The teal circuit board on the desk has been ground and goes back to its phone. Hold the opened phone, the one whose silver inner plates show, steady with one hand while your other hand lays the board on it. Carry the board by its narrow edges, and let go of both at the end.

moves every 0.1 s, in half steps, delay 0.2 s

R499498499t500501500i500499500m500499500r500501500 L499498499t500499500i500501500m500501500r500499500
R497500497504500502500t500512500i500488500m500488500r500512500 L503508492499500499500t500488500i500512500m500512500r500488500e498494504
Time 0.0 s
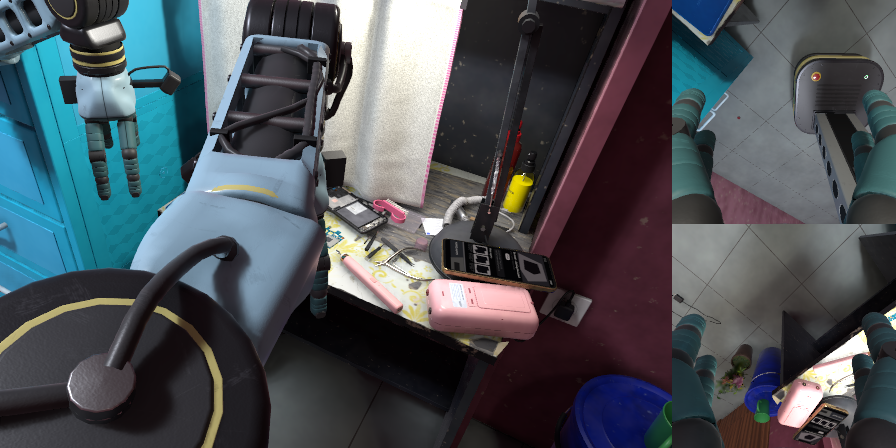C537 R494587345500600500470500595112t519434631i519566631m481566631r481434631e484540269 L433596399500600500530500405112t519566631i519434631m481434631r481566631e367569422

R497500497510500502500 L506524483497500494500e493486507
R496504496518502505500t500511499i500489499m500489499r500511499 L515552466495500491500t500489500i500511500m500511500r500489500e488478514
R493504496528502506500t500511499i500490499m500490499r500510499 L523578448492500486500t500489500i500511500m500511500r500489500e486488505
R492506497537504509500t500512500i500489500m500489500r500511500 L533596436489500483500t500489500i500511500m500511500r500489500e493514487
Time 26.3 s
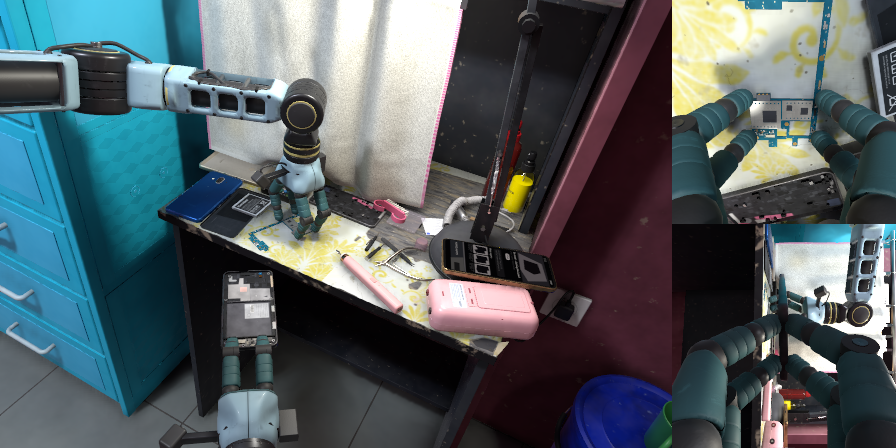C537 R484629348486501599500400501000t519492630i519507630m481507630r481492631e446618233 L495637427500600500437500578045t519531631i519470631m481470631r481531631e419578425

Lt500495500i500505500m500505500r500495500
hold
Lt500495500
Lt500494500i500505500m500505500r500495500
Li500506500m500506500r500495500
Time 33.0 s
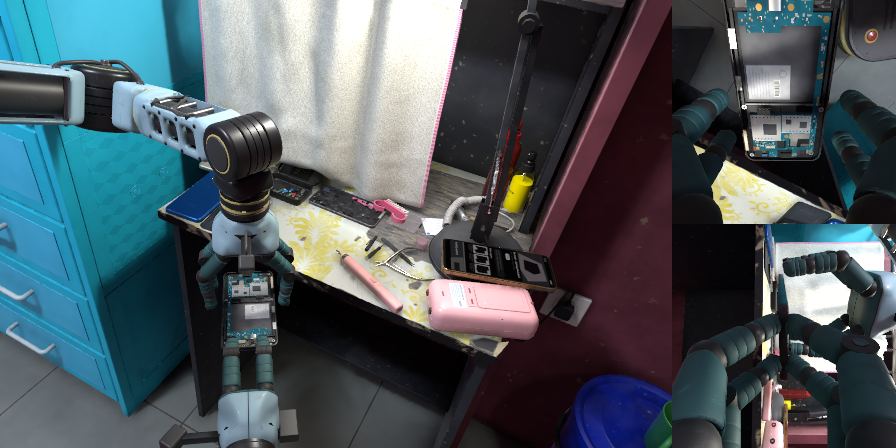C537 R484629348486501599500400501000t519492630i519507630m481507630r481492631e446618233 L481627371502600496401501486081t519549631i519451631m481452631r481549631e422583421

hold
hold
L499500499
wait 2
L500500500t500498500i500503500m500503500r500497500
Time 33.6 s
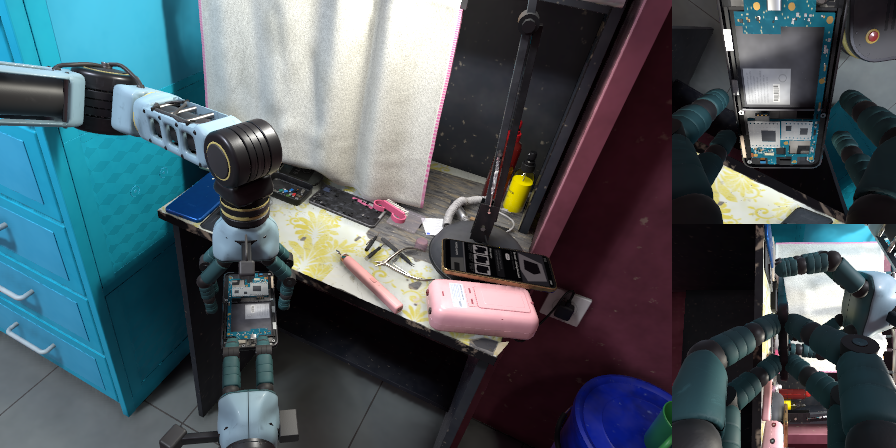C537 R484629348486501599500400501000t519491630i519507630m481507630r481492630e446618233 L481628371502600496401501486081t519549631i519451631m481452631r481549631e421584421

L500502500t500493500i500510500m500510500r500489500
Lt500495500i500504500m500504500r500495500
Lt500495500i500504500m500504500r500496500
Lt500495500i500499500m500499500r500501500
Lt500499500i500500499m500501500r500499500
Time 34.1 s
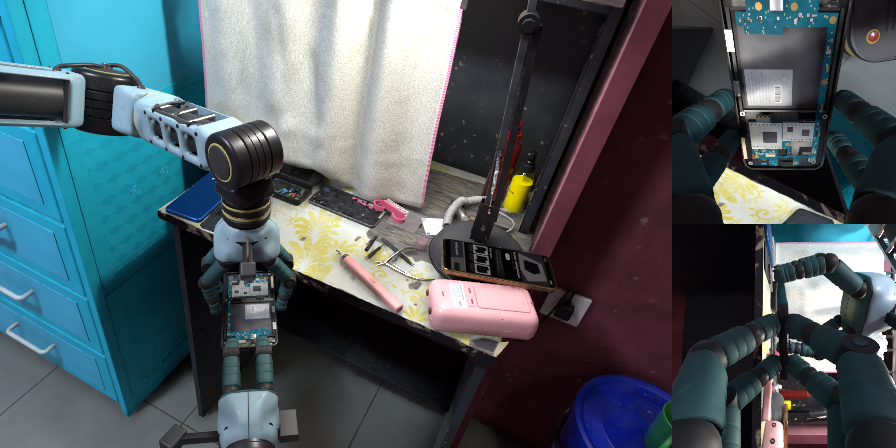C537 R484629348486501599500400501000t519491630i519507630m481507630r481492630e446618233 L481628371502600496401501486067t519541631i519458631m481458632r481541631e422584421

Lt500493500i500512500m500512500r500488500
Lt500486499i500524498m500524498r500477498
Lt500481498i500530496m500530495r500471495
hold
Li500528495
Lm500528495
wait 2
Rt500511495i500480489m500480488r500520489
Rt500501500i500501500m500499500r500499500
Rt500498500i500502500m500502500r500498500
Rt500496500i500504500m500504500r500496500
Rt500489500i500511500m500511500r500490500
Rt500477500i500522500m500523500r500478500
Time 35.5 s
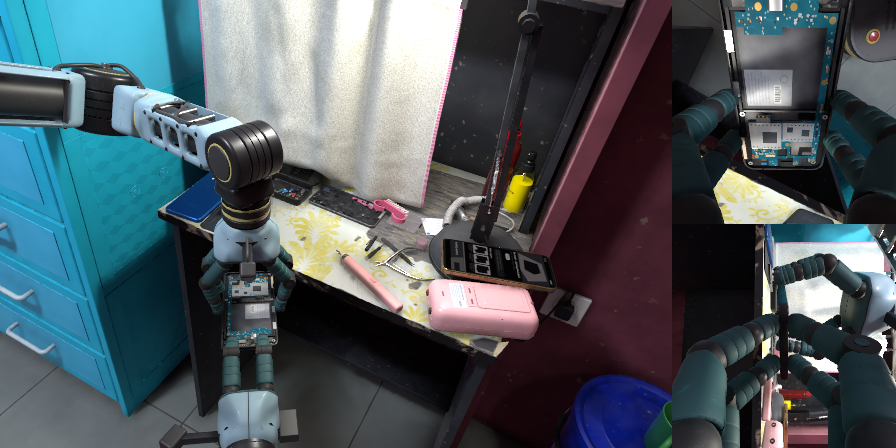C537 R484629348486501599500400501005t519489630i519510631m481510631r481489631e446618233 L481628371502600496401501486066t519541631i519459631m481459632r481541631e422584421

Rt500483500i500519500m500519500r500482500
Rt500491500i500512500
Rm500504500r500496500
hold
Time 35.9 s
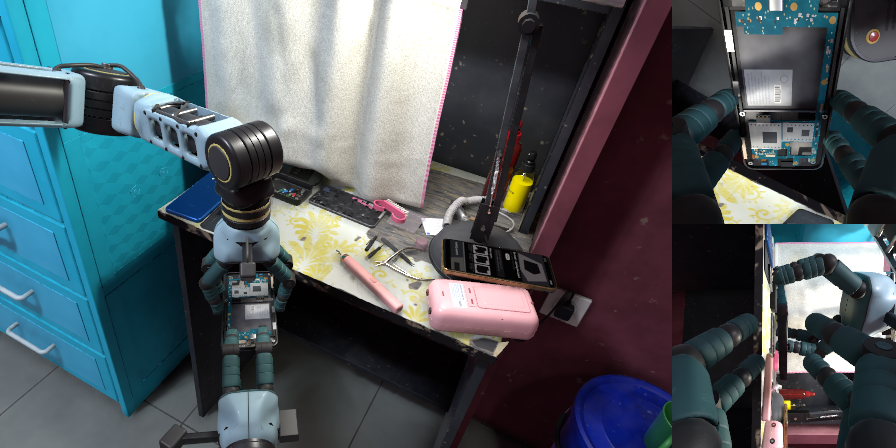C537 R484629348486501599500400501044t519469631i519530631m481530631r481470631e446618233 L481628371502600496401501486066t519541631i519459631m481459632r481541631e422584421

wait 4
R499498499 L497498503
R499498496 L497498508
R500498489 L497498523
R501498480 L495498538501498499500
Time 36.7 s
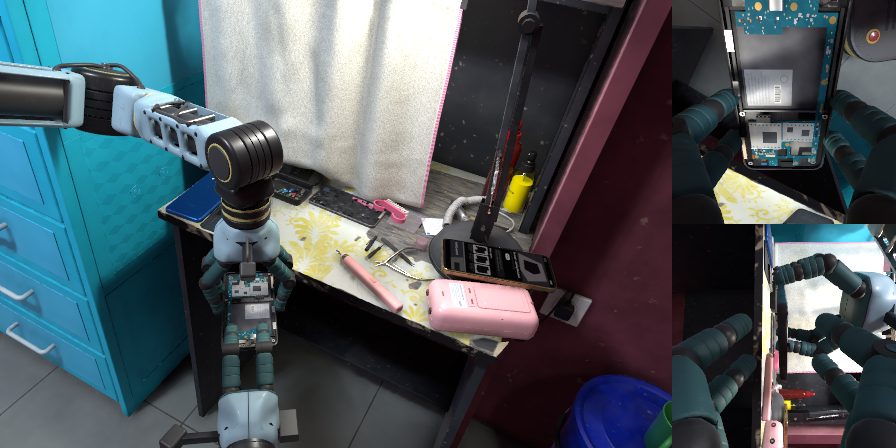C537 R484629348486501599500400501046t519469631i519531631m481531631r481469631e446618233 L481628371502600496401501486066t519541631i519459631m481459632r481541631e421584421

R501498475 L499498557501494499500
R502500470 L507498574501488499500
R504500466 L519498587503478497500
R505500465 L534496594506468497500
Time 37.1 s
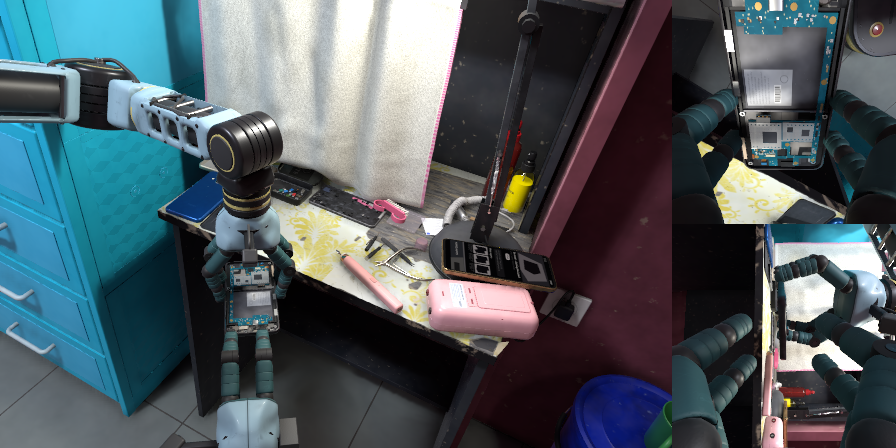C537 R485629343486501599500400501046t519469631i519531631m481531631r481469631e445617230 L482628382503600496402502482066t519541631i519459631m481459632r481541631e417583425

R505500465 L546496597507460496500
R505498468 L553494596507456496500
R502498473 L554496595506456494500
R501498480 L556494593506454494500
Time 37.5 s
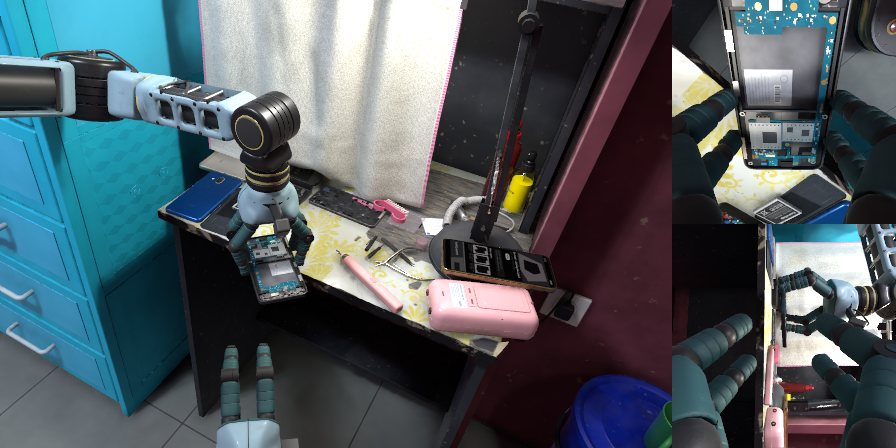C537 R486629337486501599500400501046t519469631i519531631m481531631r481469631e443616227 L490628398504600500409504460066t519541631i519459631m481459632r481541631e416581426

L557494592507454493500
L558494593509454495500
R499500499 L557496595509458495500
L557498598507462496500
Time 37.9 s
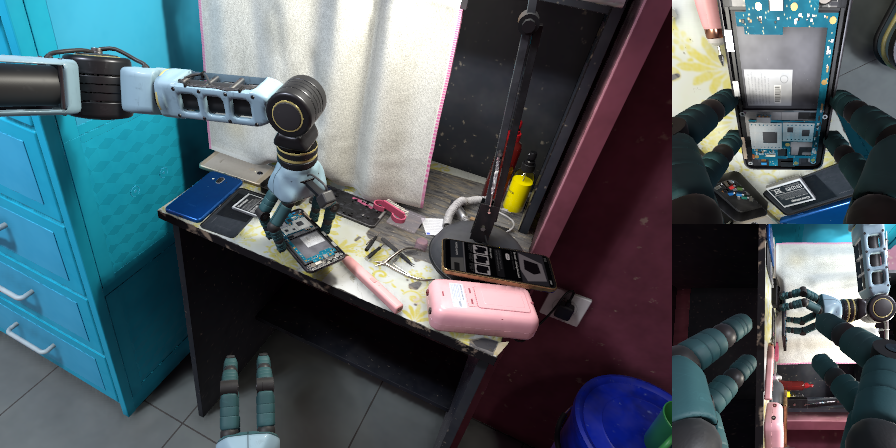C537 R486629336486501599500400501046t519469631i519531631m481531631r481469631e443615225 L500627415506600504423507437066t519541631i519459631m481459632r481541631e420579424

L553504596506470494500
L549510589
R499498499 L536518573504492496500
L527526554
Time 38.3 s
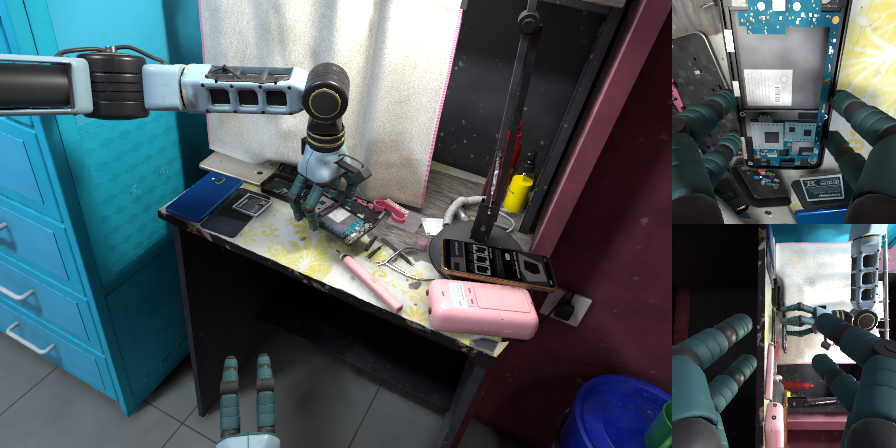C537 R486629336486501599500400501046t519469631i519531631m481531631r481469631e443616225 L509629429506600507434509426066t519541631i519459631m481459632r481541631e429576418

L516528534
L508524517
L503518506
L500512500
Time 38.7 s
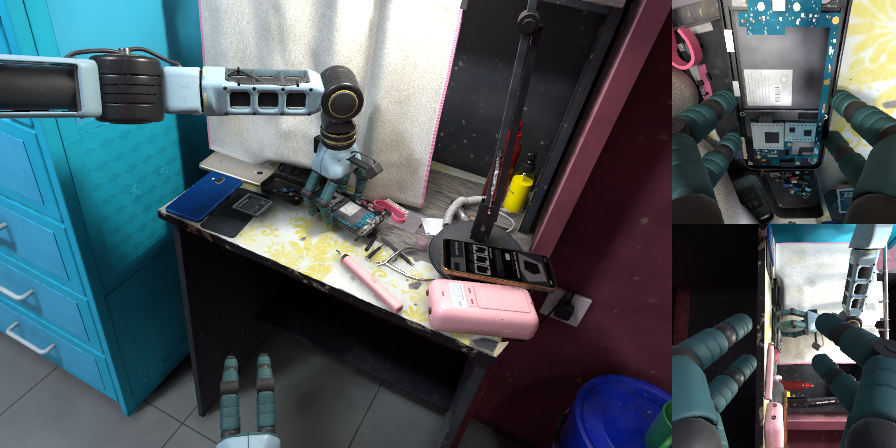C537 R486629336486501599500400501046t519469631i519531631m481531631r481469631e443615225 L513633437507599508435511425066t519541631i519459631m481459632r481541631e435575412

L499508499
L497504497
L497502497
hold
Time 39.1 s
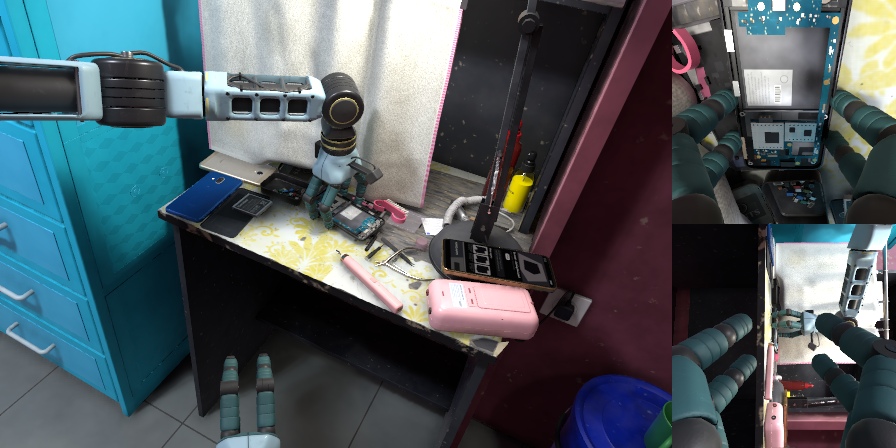C537 R486629336486501599500400501046t519469631i519531631m481531631r481469631e443615225 L513635437507599509435511425066t519541631i519459631m481459632r481541631e435575411

hold
Lt500486499i500521497m500521497r500479497
Lt500495500i500507500m500507500r500493500
Lt500501500i500499500m500499500r500501500
Lt500503500i500497500m500497500r500503500
hold
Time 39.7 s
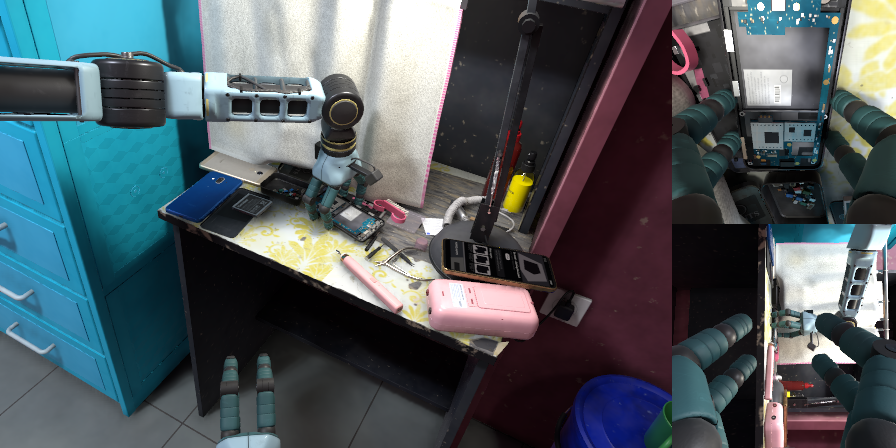C537 R486629336486501599500400501046t519469631i519531631m481531631r481469631e443616225 L513635437507599509434511425068t519542631i519457631m481457631r481542631e435575411

hold
Lt500506500i500495500m500495500r500506500
Lr500508500
L497496500t500504500r500508500
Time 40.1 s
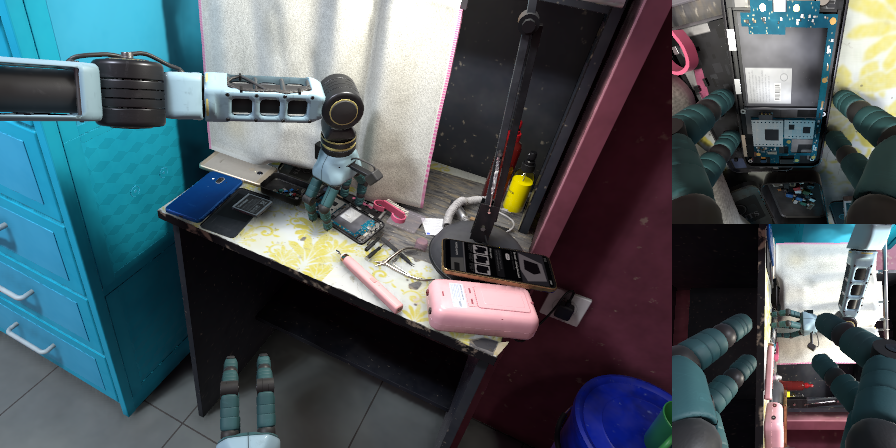C537 R486629336486501599500400501046t519469631i519531631m481531631r481469631e443616225 L513635437508599509434511425077t519547631i519453631m481453632r481545631e435575411

L501496501503502497500r500506500
L504494504506504494500r500503499
L507494510507506493500r500499500
L509494516507508493500r500498500
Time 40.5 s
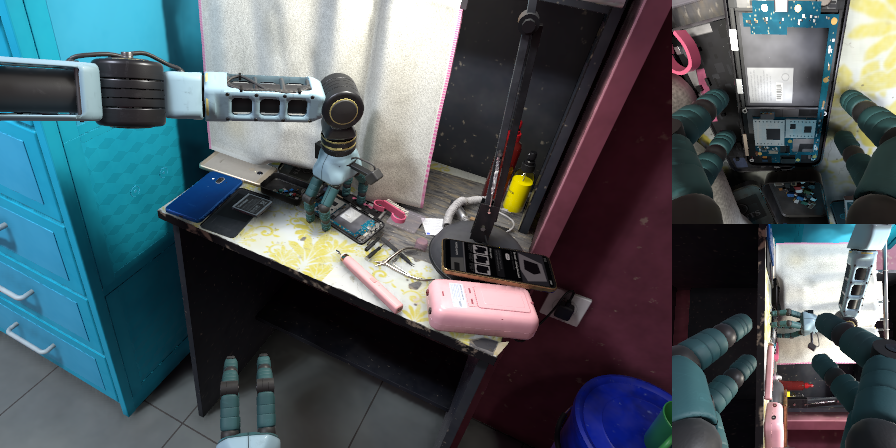C537 R486629336486501599500400501046t519469631i519531631m481531631r481469631e443616225 L513635437509599510434513426082t519549631i519451631m481451632r481552631e435575411

L514494517507508493500r500498500
L515494519509508492500
L514494515507508490500
L507494510507506490500
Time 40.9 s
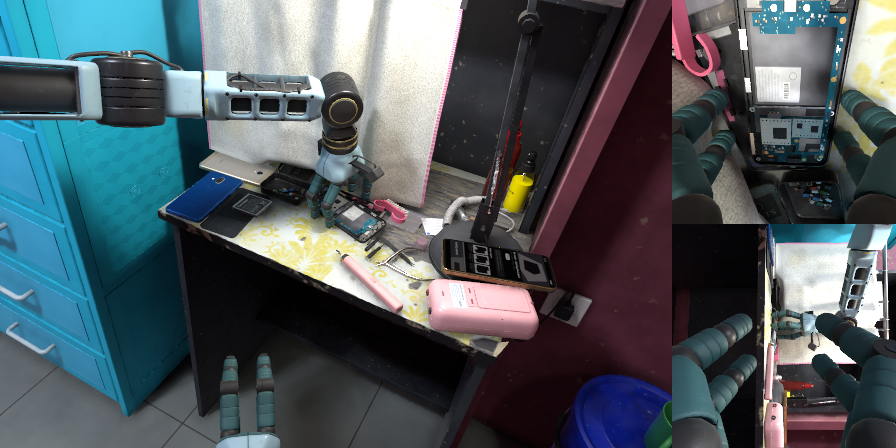C537 R486629336486501599500400501046t519469631i519531631m481531631r481469631e443616225 L516634440513598513431519430082t519549631i519451631m481451632r481550631e435575411

L503490503
L497484497503502497500
L495472486
L491458476e485488522
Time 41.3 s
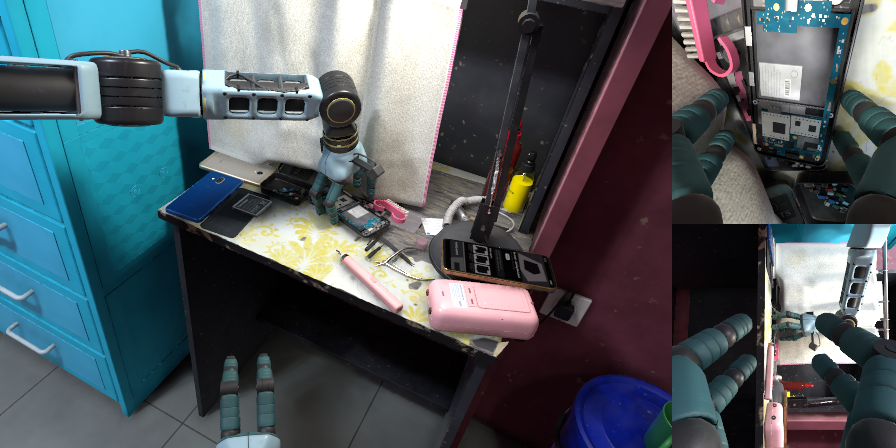C537 R486629336486501599500400501046t519469631i519531631m481531631r481469631e443616225 L517633441518597516430524432082t519549631i519451631m481451632r481550631e434575413

L490444460499498501500
L490434446497498503500
L493430435496496504500
L495430433496496504500
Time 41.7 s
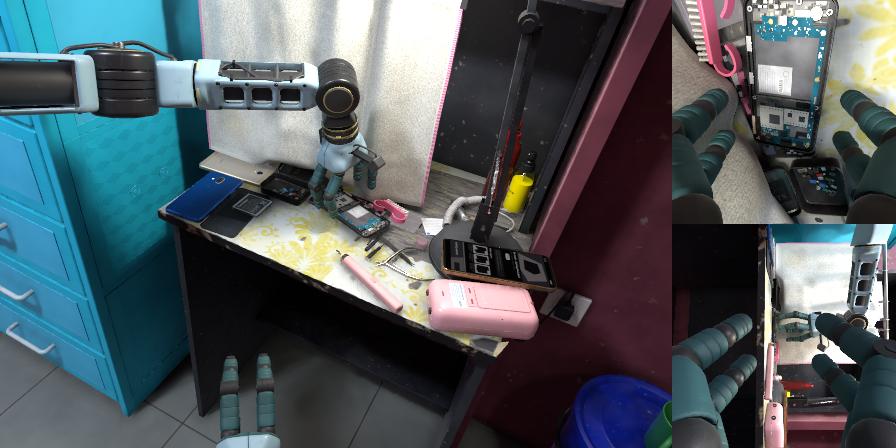C537 R486629336486501599500400501046t519469631i519531631m481531631r481469631e443616225 L516625436517597516430523432082t519549631i519451631m481451632r481549631e431573417

L496444443
L497458459497498503500
hold
L497490489
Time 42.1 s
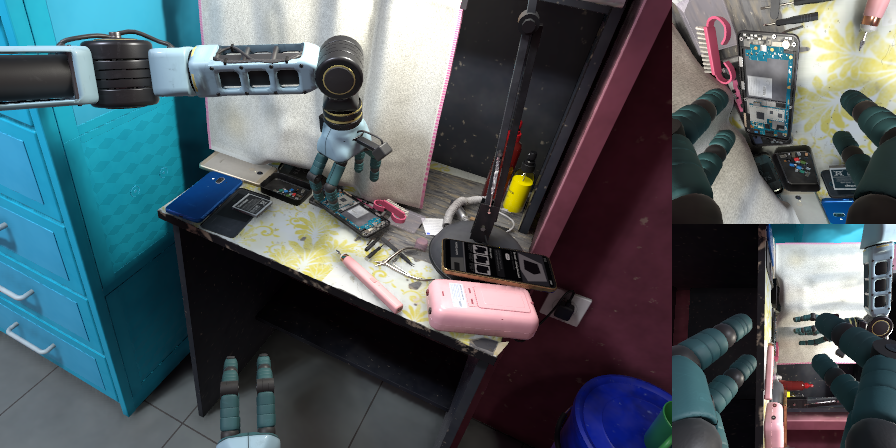C537 R486629336486501599500400501046t519469631i519531631m481531631r481469631e443616225 L516614426515598515431521431082t519549631i519451631m481451632r481549631e431571417

L497496497
hold
hold
hold
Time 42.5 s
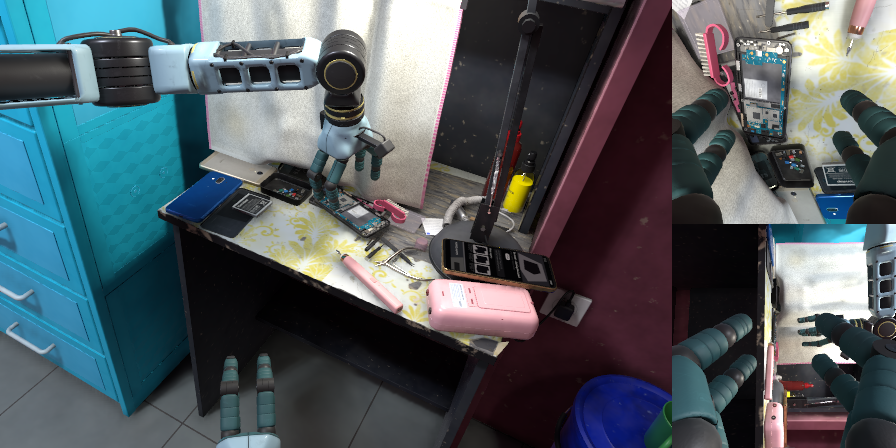C537 R486629336486501599500400501046t519469631i519531631m481531631r481469631e443616225 L515614425515598514431520430082t519549631i519451631m481451632r481549631e431570417

hold
hold
hold
hold
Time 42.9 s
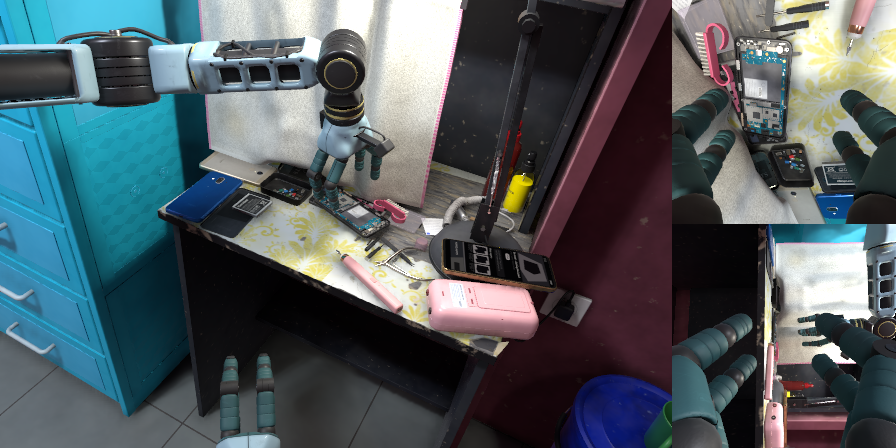C537 R486629336486501599500400501046t519469631i519531631m481531631r481469631e443616225 L515614425515598514431520430082t519549631i519451631m481451632r481549631e431570417

hold
hold
hold
hold
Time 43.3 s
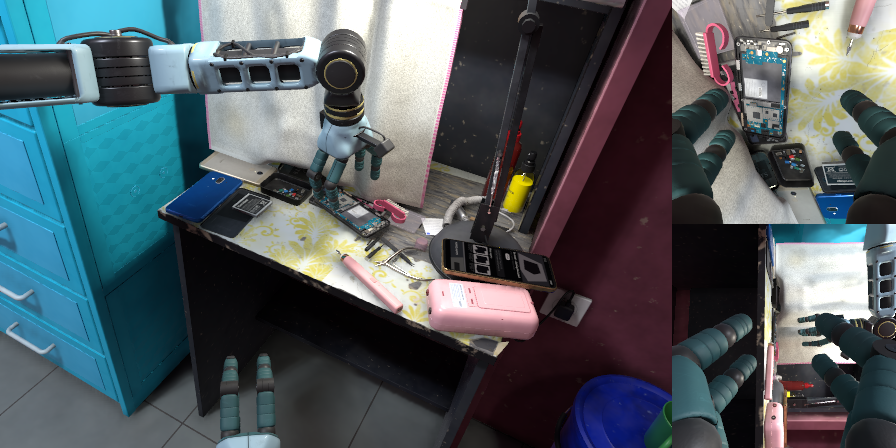C537 R486629336486501599500400501046t519469631i519531631m481531631r481469631e443616225 L515614425515598514431520430082t519549631i519451631m481451632r481549631e431570417

done
